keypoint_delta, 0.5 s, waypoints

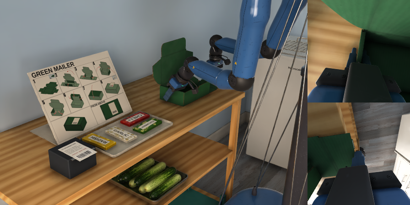R 336 722 2001, 0 100 0, 65 0 76, 0. L 71 706 1725, -47 84 29, 65 10 76, 17. Base. Camera 731, 0 39 92, 100 0 0

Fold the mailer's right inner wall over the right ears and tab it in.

R514491486466496520466498520 L501510503491499490500498501 B500500500
